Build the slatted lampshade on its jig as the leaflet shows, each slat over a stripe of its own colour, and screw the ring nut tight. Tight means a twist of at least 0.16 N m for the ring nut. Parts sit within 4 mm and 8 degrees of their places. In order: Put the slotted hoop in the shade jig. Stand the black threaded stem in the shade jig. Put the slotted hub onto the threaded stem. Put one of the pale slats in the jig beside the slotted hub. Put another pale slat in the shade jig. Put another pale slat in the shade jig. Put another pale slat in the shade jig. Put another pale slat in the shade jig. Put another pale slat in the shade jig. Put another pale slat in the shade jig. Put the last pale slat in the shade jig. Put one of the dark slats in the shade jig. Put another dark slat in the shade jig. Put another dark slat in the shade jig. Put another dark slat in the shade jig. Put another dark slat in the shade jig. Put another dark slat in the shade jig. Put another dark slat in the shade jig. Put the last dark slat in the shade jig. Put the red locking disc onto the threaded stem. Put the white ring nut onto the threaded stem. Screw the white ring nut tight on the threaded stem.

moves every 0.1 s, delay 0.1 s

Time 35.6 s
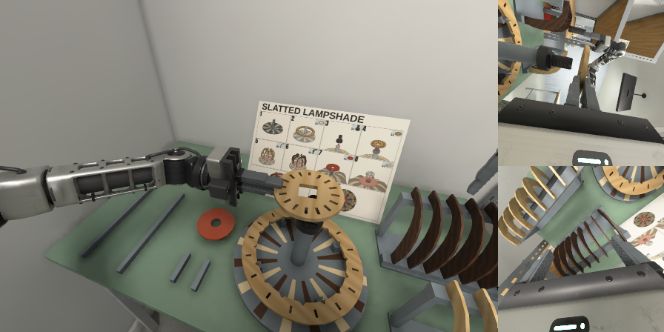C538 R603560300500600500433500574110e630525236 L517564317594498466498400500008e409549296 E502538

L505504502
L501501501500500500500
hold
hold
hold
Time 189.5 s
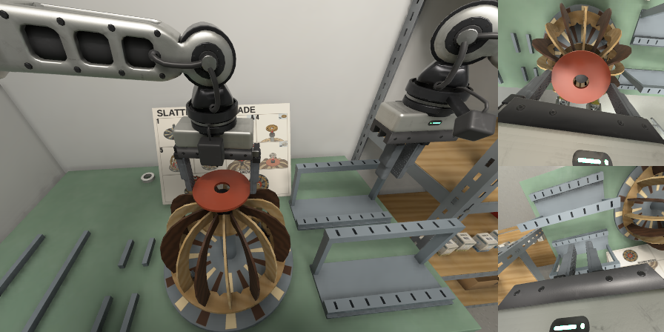C538 R564561322500600500400500491020e615512271 L487566318500600500600500495104e419503297 E502538

hold
hold
hold
L500501500
L500503501
L500505501
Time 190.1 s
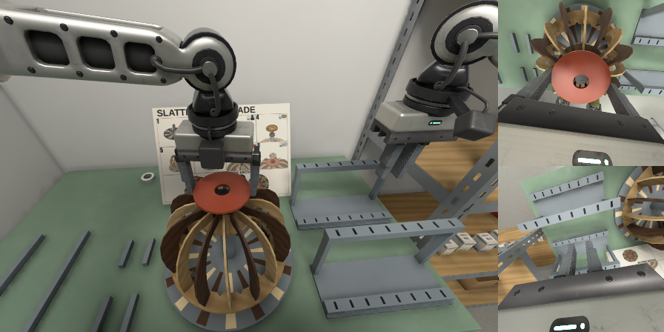C538 R564561322500600500400500491020e615512271 L487567318500600501600500495104e419504297 E502538

L500505500
L500505500
L500506500
L500506500
L500506500
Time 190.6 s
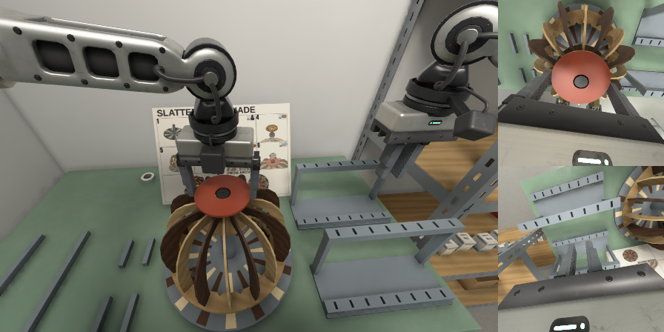C538 R564561322500600500400500491020e615512271 L487570318500600500600500495104e419505298 E502538

L500506500
L500506500
L500505500
L500505499
L500505499
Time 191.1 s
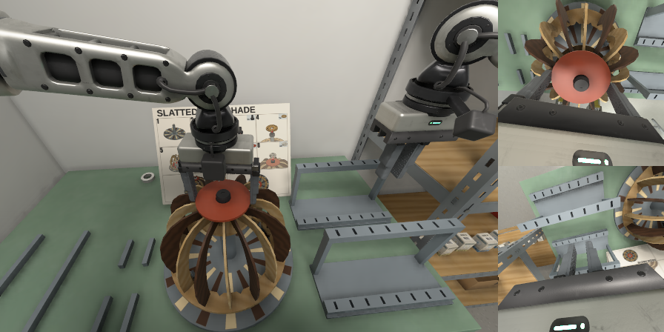C538 R564561322500600500400500491020e615512271 L487573318500600501600500495104e419506298 E502538

L500503500
L500502500499500500500
hold
hold
L500500500500500500500
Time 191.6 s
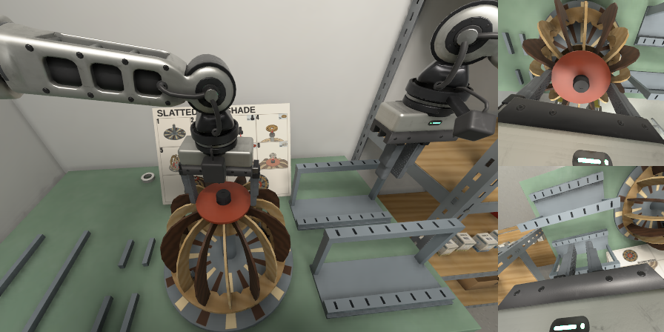C538 R564561322500600500400500491020e615512271 L488574318501600500600499495104e419507299 E502538

hold
hold
hold
L500500500500500500510
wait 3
L500500501
L501497503
L501492504
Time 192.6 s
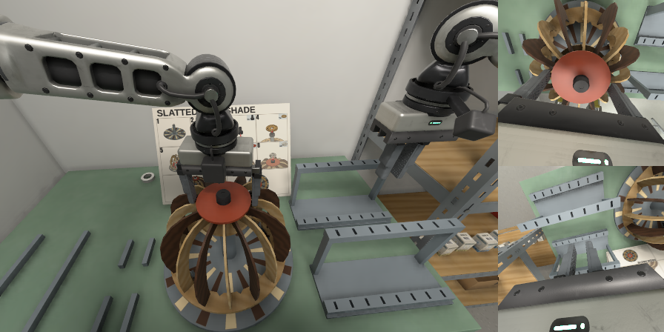C538 R564560322500600500400500491020e615512271 L488574318501600500600499495110e419507299 E502538

L498480495500500501500
L495469484
L491470494
L489479513
L491491517
